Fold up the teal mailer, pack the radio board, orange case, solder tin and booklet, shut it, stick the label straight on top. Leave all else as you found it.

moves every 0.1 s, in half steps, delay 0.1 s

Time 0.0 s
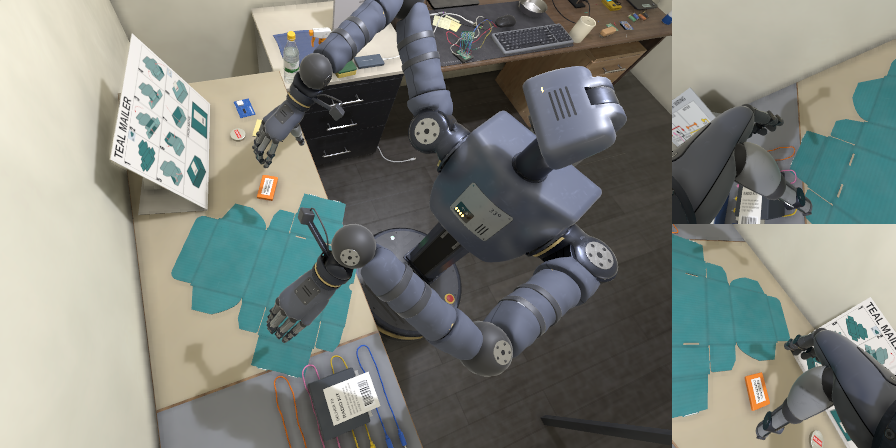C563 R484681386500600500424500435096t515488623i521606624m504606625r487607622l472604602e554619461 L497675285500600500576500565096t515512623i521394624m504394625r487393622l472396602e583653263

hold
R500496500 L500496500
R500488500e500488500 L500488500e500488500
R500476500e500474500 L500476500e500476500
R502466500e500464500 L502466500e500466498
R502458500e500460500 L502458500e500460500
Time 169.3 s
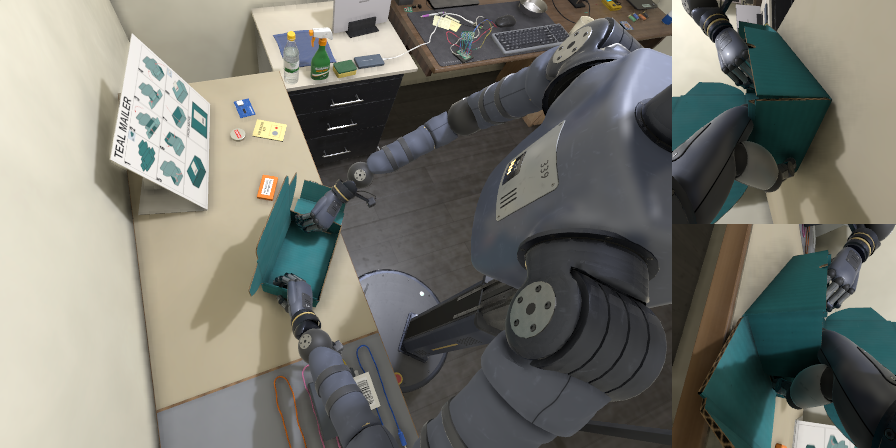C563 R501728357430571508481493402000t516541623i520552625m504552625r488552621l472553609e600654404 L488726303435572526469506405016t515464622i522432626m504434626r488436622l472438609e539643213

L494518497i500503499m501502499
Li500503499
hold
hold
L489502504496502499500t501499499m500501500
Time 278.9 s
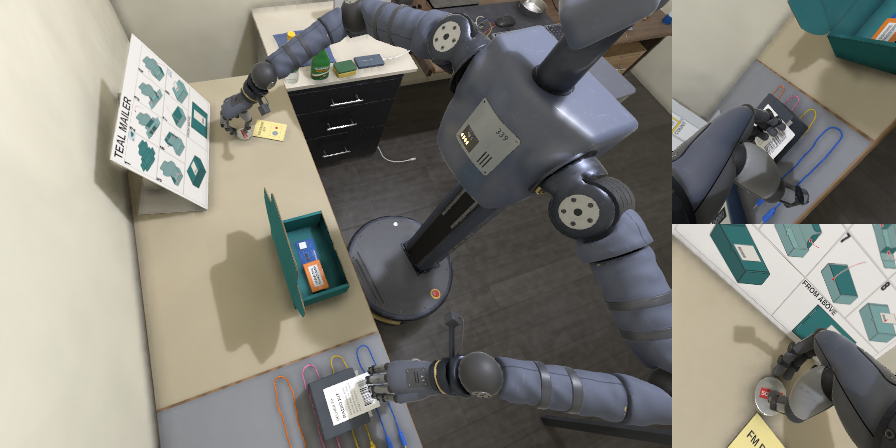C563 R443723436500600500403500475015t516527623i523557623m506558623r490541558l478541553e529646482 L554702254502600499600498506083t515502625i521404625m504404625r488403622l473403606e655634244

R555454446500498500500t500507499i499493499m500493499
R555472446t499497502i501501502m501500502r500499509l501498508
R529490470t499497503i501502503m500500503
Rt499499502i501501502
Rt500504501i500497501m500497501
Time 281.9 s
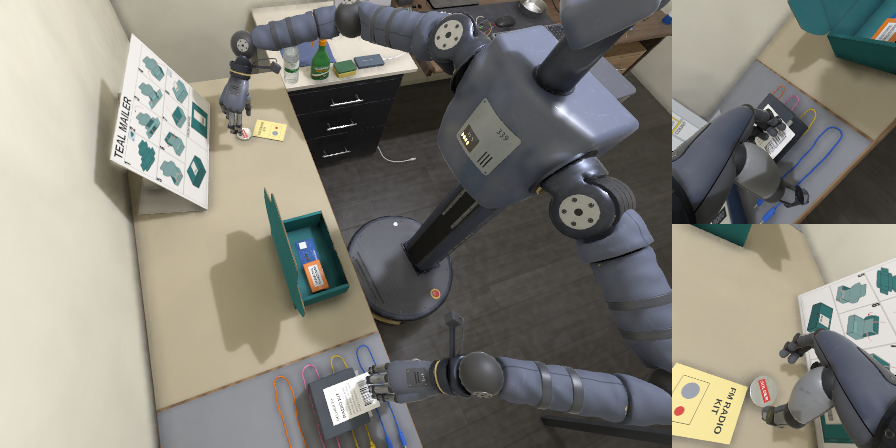C563 R448714438500600500474500403069t515505624i523589626m506589625r490540566l479539560e526647478 L554702254502600499600499506083t515502625i521404625m504404625r488403622l473403606e655634244

hold
hold
R499522504
R499544506
R497552504
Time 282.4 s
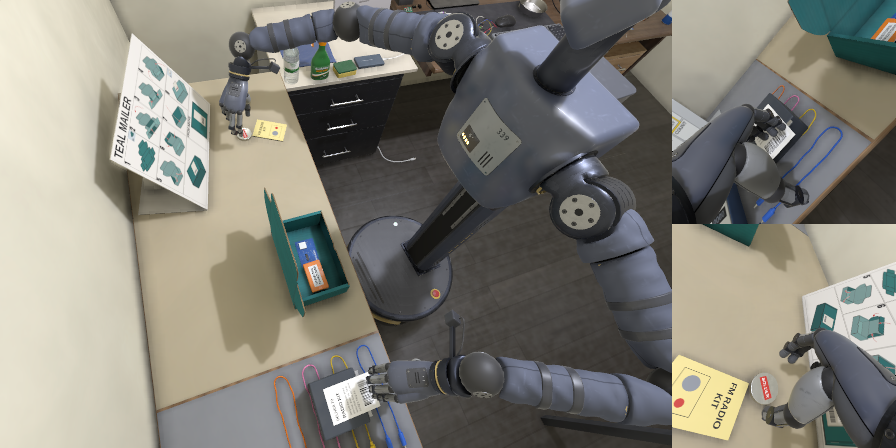C563 R448719439500600500477500403069t515505624i523589626m506589625r490540566l479539560e524650475 L554702254501600499600499506083t515502625i521404625m504404625r488403622l473403606e655634244

R498548502
R500542502
R500534502
R500518500
hold
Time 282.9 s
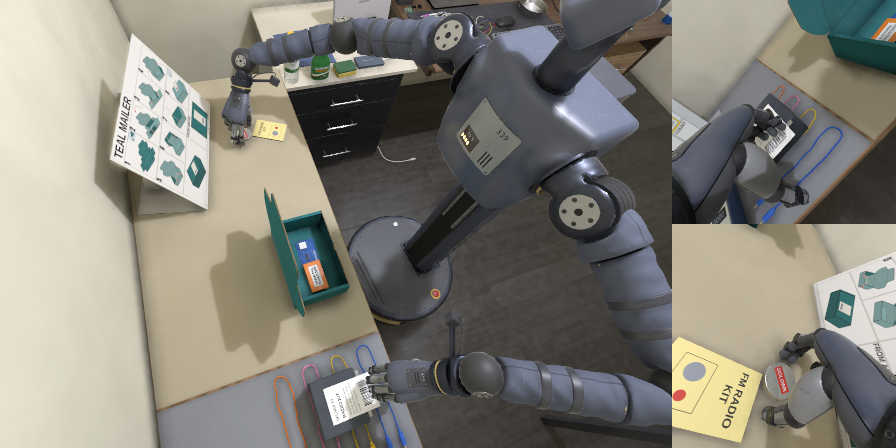C563 R447729439500600499476499403068t515505624i523589626m506588625r490540566l479539560e523655471 L554702254501600499600499506083t515502625i521404625m504404625r488403622l473403606e655634244

hold
R500502500t500505500i500498499m500496500
Rt500506500i500497499m500495500
Rt500506500i500496500
Rt500505500i500494500m500495500
Rt500505500i500494500m500495500
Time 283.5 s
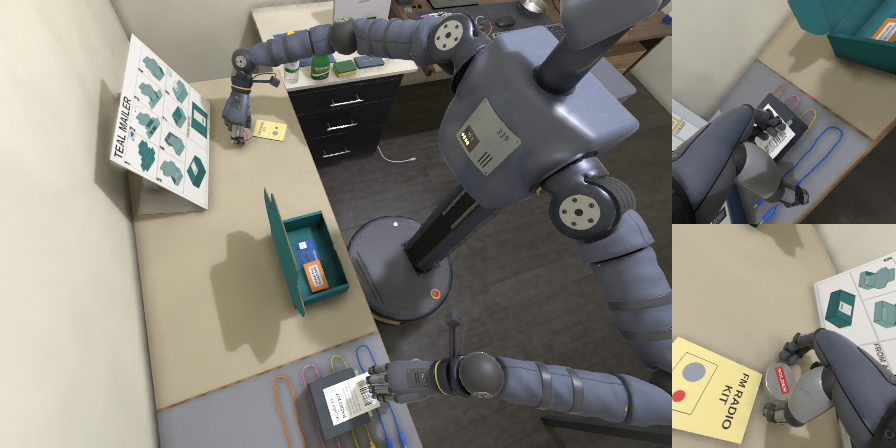C563 R447729439500600499476500403060t515510624i523585625m506585625r490540566l479539560e523655470 L554702254501600499600499506083t515502625i521404625m504404625r488403622l473403606e655634244

Rm500495500
Rt500504500i501495500m500495500
Rt500504500i501495500m500495500
Rt500504500m500495500
Rt500504500i500495500m500495500
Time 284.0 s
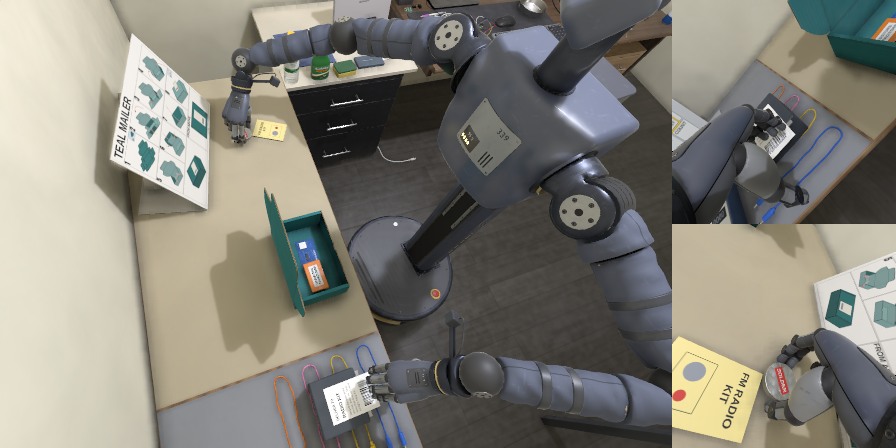C563 R447729439500600500476500403049t515513624i524577625m506578625r490540566l479539560e523655470 L554702254501600499600499506083t515502625i521404625m504404625r488403622l473403606e655634244

Rt500505500i500495500m500495500
Rt500501500m500495500
Rt500503500i499500500m500499500
Rt501511499i499497500m500497499r500500498l500500498
Rt501518497i499494499m500495498r500500497
Rt501519497i499493499m500493498l501500497
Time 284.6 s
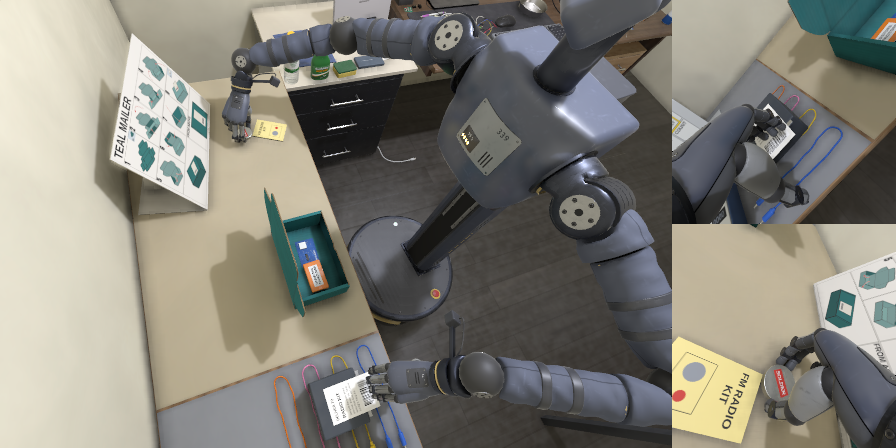C563 R447729439500600500476500403044t515515624i524574625m506575625r490540565l479539559e523655470 L554702254501600499600499506083t515502625i521404625m504404625r488403622l473403606e655634244

Rt501519497i499490498m500491498r500500497
Rm500490498r500500497l501501497
hold
Rr500500497l500500498
Rl500500498
R500500500r500501497l500500498
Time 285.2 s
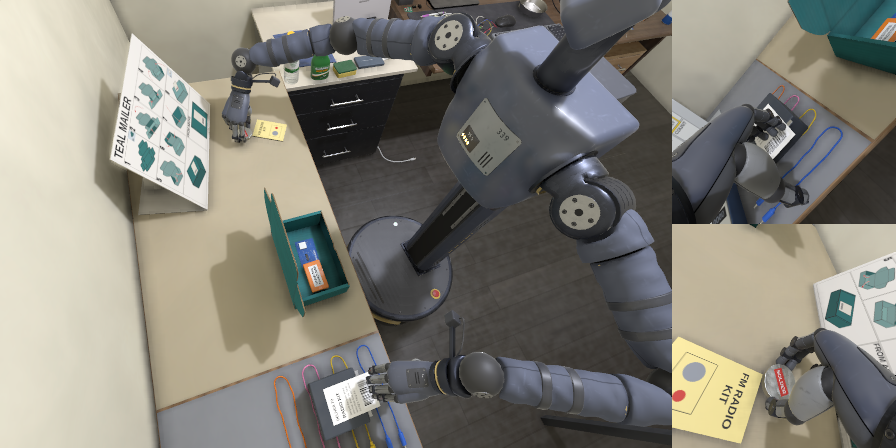C563 R447729439500600500476500403043t515516624i524573625m506574625r490540560l479540554e523655470 L554702254501600499600499506083t515502625i521404625m504404625r488403622l473403606e655634244

R502478498e501482516
R505454493l500501498
R517442480500506500500r499501498
R532444465500510500500
R549454445500514500500
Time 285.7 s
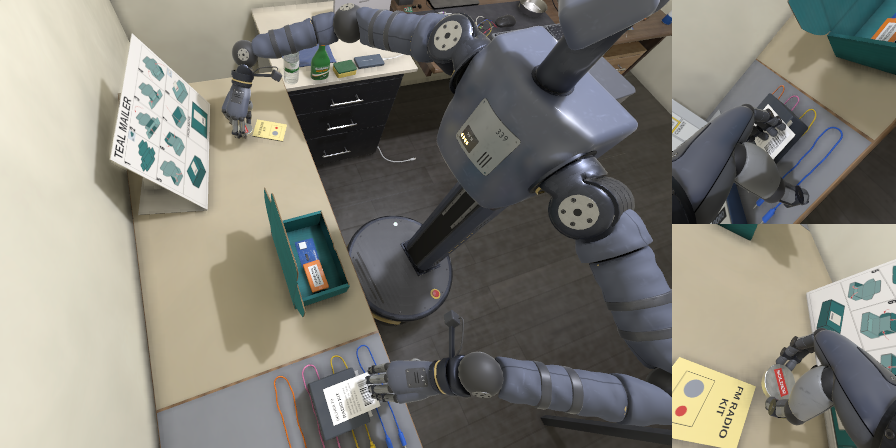C563 R451718435500600500473500404043t515516624i524573625m506574625r490542556l479541551e527647479 L554702254502600499600499506083t515502625i521404625m504404625r488403622l473403606e655634244

R564466429500520500500r500502499l500501499
R572472418500522500500
R572472414498522500500
R572472414498522500500
R572472416498522498500
